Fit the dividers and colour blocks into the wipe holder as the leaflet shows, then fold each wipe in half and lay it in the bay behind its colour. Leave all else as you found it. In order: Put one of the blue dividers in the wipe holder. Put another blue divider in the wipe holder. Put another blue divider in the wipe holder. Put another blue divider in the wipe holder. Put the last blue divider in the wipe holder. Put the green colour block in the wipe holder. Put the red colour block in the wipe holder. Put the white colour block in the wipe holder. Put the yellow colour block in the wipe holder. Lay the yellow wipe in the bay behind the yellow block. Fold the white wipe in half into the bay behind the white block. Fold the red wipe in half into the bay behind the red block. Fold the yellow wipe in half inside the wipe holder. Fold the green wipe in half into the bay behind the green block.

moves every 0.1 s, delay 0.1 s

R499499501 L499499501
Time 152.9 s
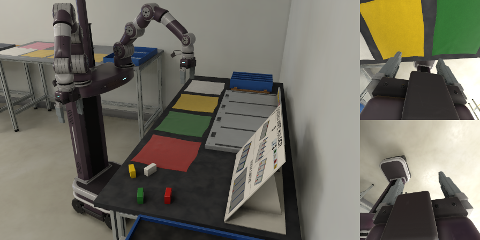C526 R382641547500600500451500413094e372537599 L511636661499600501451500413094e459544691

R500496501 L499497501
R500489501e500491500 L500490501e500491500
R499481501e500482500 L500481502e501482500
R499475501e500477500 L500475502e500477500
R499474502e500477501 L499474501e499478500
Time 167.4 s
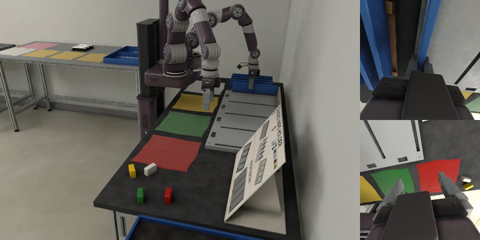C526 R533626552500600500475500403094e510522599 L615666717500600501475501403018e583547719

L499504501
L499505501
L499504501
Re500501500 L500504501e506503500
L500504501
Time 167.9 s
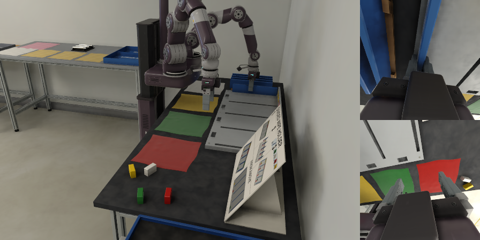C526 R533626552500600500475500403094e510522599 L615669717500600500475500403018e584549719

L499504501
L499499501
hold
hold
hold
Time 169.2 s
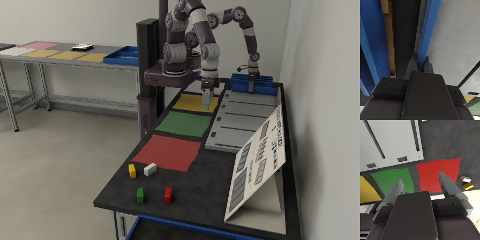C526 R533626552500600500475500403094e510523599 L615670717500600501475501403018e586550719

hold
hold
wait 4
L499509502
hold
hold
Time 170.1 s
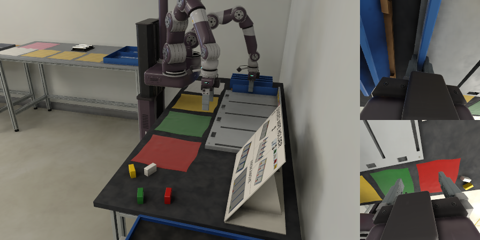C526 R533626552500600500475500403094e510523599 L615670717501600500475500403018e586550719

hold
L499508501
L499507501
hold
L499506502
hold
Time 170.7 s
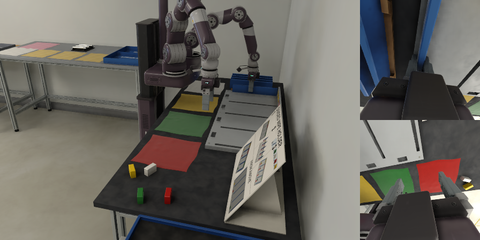C526 R533626552500600500475500403094e510523599 L615670717501600500475500403018e586550719

hold
hold
L499504501
L499503501
L499501502
L499500502
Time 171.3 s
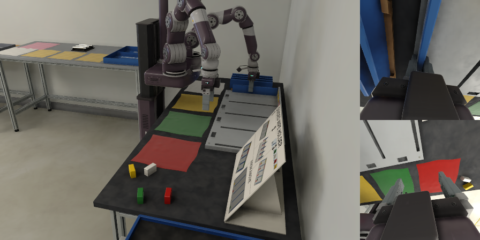C526 R533626552500600500475500403094e510523599 L615670717501600500475500403018e586550719

L499498502
L499497501
hold
hold
hold
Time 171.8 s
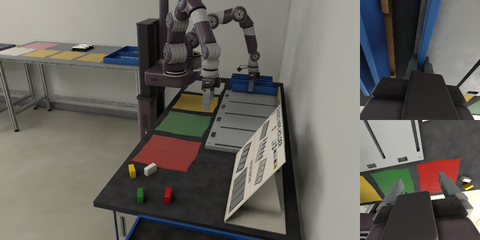C526 R533626552500600500475500403094e510523599 L615670717500600500475500403018e585549719

L499500501
L500503501
L500505501
L499507501
L499509501
L499511502
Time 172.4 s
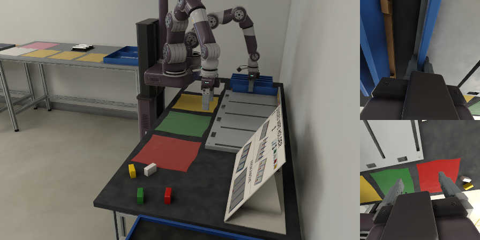C526 R533626552500600500475500403094e510523599 L615670717501600500475500403018e586550719

L499512502
L499513502
hold
L499513502
L499513502
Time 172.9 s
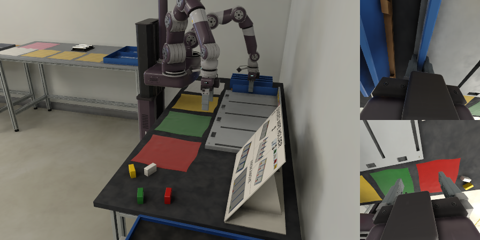C526 R532626552500600500475500403094e510523599 L615671717501600500475500403019e586550719

L499513502
hold
L499513502
hold
L499513502
L499513502
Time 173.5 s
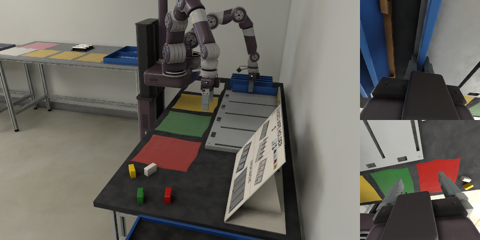C526 R532626552500600500475500403094e510523599 L615671717501600500475500403019e586551719

hold
L499513502
hold
hold
hold
L499511502
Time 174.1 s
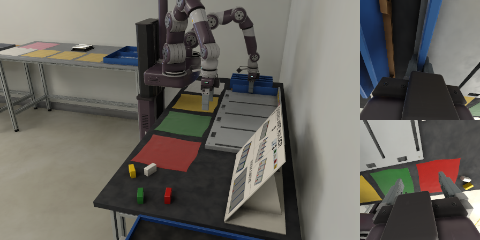C526 R532626552500600500475500403094e510523599 L615671717501600500475500403018e586551719

L499509502
L499507502
L498506502
L498504502
L498502502
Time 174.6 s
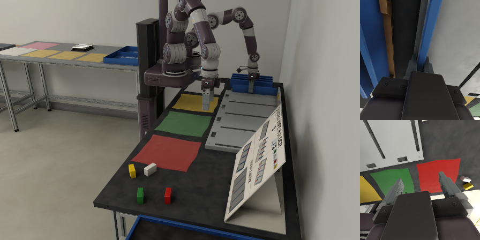C526 R533626552500600500475500403094e510523599 L615671717501600500475500403018e586551719

L499500502
L499499502
hold
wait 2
L499498502
L499497502
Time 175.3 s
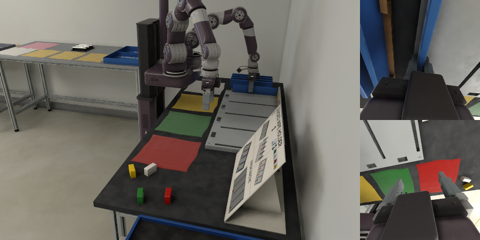C526 R533626552500600500475500403094e510523599 L615671717501600500475500403018e586550719

L499497501
hold
hold
hold
L499500501
L499502501
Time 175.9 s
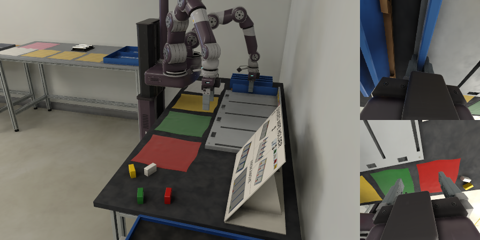C526 R533626552500600500475500403094e510523599 L615671717500600500475500403018e586550719

hold
L499501502500500500515
hold
L499500501
hold
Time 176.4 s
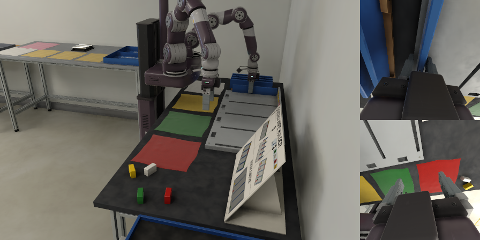C526 R533626552500600500475500403094e510523599 L615672717501600500475500403033e586550719

hold
hold
L499489500
L499478501
L499467502
L500461507
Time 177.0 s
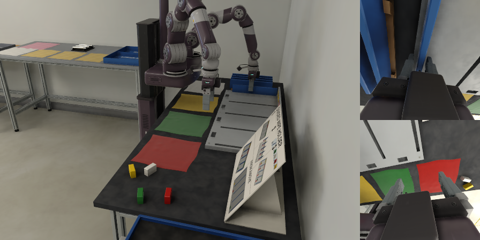C526 R533626552500600500475500403094e510523599 L615667717501600500475500403033e584547719

L503469522
L505484537500500501500
L507494545
L507498548
L507500549501500500500
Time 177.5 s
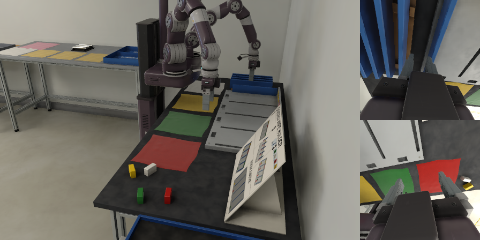C526 R533626552500600500475500403094e510523599 L617655730500600499475499403033e579539728

L506500548
L506500548
L506499547
L506500548
L506501548
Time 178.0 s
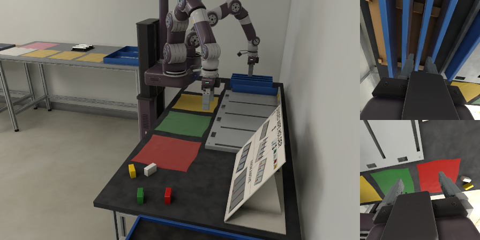C526 R533626552500600500475500403094e510523599 L620655755500600499475499403033e579542743

L506507545
L505514539
L503524524
L501531510
L499528502
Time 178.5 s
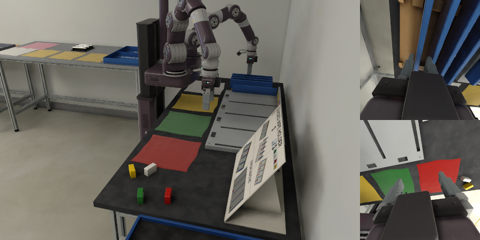C526 R533626552500600500475500403094e510523599 L623661776500600499475499403033e581552755

L499521500
L499511500
hold
hold
L499499500500500500467
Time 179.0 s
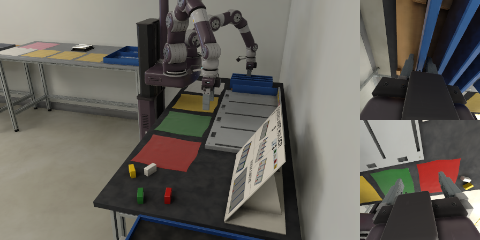C526 R533626552500600500475500403094e510523599 L623670776500600500475500403033e584559757

hold
hold
hold
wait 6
L499499499
hold
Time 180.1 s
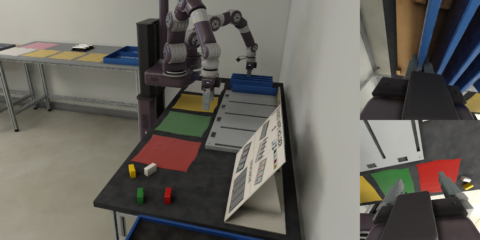C526 R533626552500600500475500403094e510523599 L623670776500600500475500403018e584559757

hold
hold
L498489500
L498477500
L499462500
L499454497
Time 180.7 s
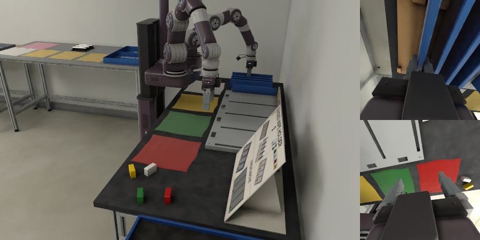C526 R533626552500600499475499403094e510523599 L623666776500600500475500403018e582555756

L496458484
L493469470
L491483460
L490494454
L490499451
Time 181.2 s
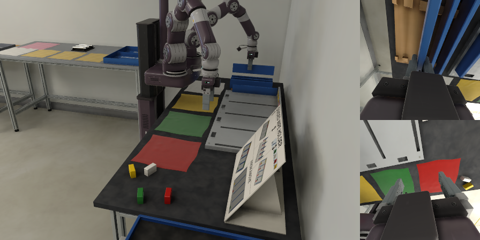C526 R533626552500600499475499403094e510523599 L621649765500600501475501403018e577540747

L489499450
L488499450
L488499450
L489499451
L489500451
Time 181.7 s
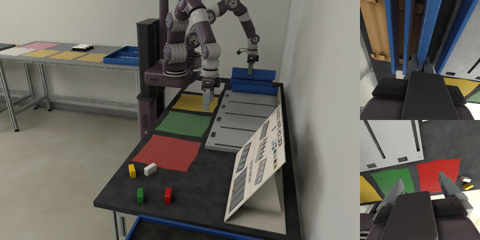C526 R533626552500600499475499403094e510523599 L616649739500600501475501403018e575535733

L489500451
L489499451
L489499451
L489499451
L489499450
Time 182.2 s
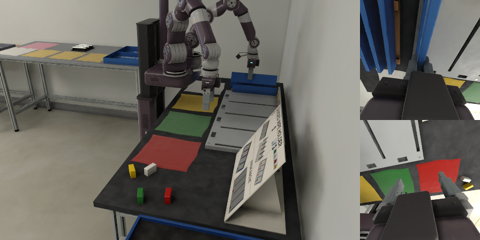C526 R533626552500600499475499403094e510523599 L611649713500600501475501403018e573533717

L489499450
L489500451
L489500451
L489503452
L490508456
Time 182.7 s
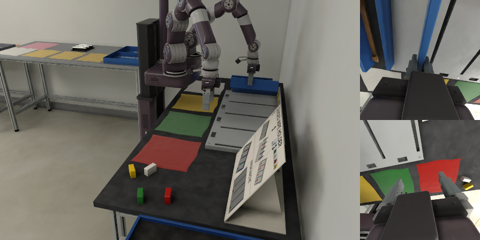C526 R533626552500600500475500403094e510523599 L606650687500600502475501403018e570535702

L493519470
L496528485
L498528495
L499520500
L499510501499500499500
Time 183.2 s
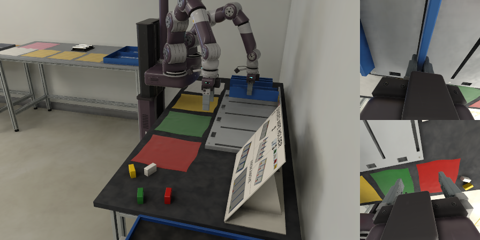C526 R533626552500600500475500403094e510523599 L604660673499600501475501403018e572544691

hold
L499499501
hold
hold
hold
L500499502
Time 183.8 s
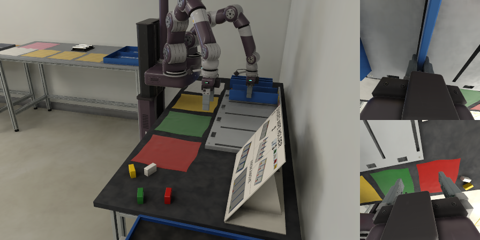C526 R533626552500600500475500403094e510523599 L604663673500600500475500403018e573546691

hold
L500498502
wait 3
L499499501
L500500502
L500502502
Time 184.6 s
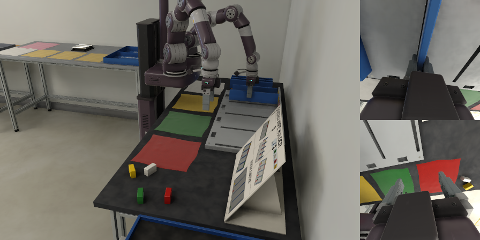C526 R533626552500600500475500403094e510523599 L604663673500600500475500403018e574546691

L501503502
L501504502
L500504502
L499504502
L499504501
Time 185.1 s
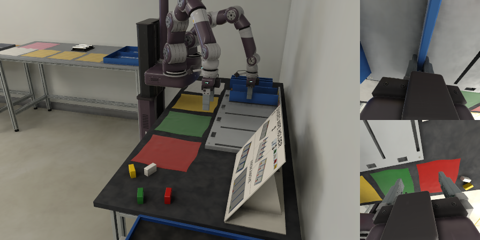C526 R533626552500600500475500403094e510523599 L604666674500600500475500403018e575547691

L500504501
L500504501
L499505501
L499505502
L499504502
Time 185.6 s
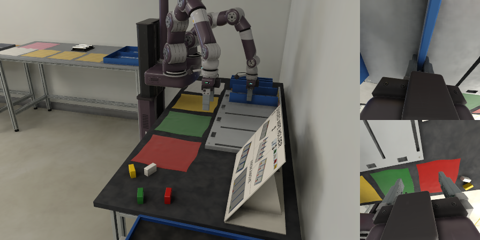C526 R533626552500600500475500403094e510523599 L604669674500600500475500403018e576550690

L499504501
L500503501
L500504501
L500499501
hold
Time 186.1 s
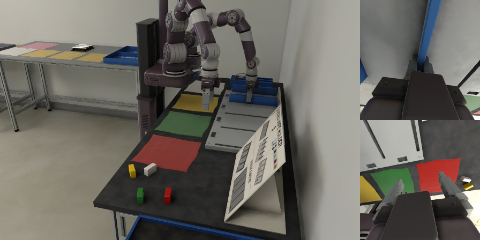C526 R533626552500600500475500403094e510523599 L604670674500600500475500403018e577551690

hold
hold
hold
hold
L499500502500500500515
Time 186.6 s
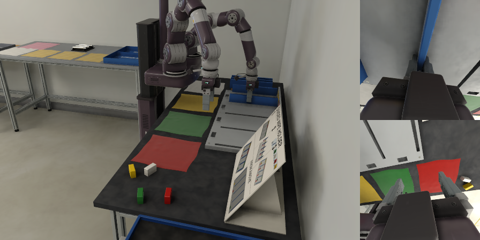C526 R533626552500600500475500403094e510523599 L604670674500600500475500403018e576551690

hold
hold
hold
hold
L499489501
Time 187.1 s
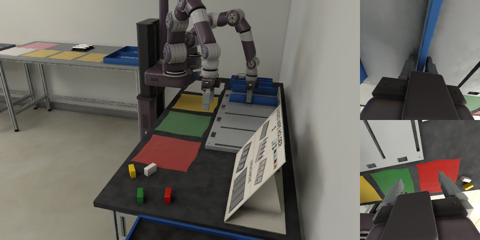C526 R533626552500600500475500403094e510523599 L604671674500600500475500403033e577551690

L499477501
L500466505499501500500
L501462511
L504472526500500500500
L507487540
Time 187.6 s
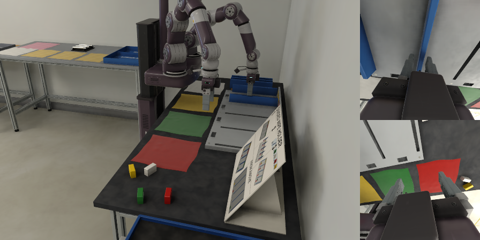C526 R533626552500600500475500403094e510523599 L605658676501600499474500403033e572541694

L509496547
L510498549
L509500549
L508500549
L508500549
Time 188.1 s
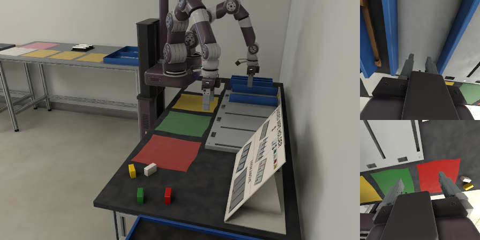C526 R533626552500600500475500403094e510523599 L609655699500600499474499403033e574537709

L508500549
L509500549
L509500549
L509499549
L508499549
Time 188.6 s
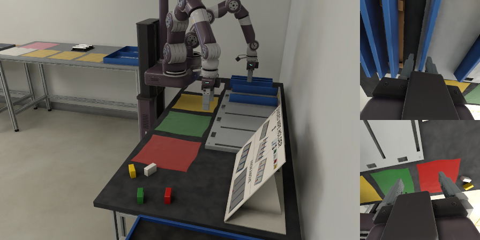C526 R533626552500600500475500403094e510523599 L613655724500600499474499403033e577538724

L508500549
L508500549
L509500549
L509501548
L508506546
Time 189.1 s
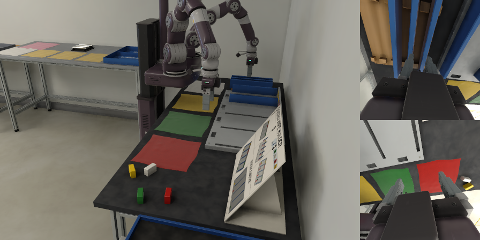C526 R533626552500600500475500403094e510523599 L617655749500600498474499403033e578541740

L506514540
L504524525
L501531511
L500529503
L499521500
